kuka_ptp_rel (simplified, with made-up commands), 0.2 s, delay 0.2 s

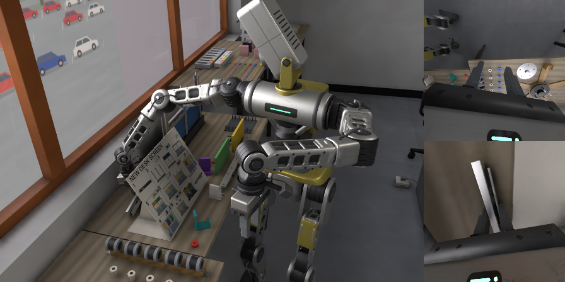R joints 57 73 -111 56 -53 53 -57, 289 -568 24, -8 20 -98, -38 90 22, 19. L joints 102 21 -91 63 -81 97 -48, 553 131 385, -1 -1 -100, 100 0 -1, 42. Torso joints 462. Base. Camera 1198 486 1055, -71 -50 -50, -56 83 -4

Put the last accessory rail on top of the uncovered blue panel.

R: PTP_REL {A1 2.68, A2 2.72, A3 0.55, A4 3.36, A5 -3.18, A6 1.87, A7 2.31}
R: GRIP(0.0)
L: PTP_REL {A1 0.00, A2 -0.03, A3 0.00, A4 -0.05, A5 0.00, A6 0.01, A7 -0.02}
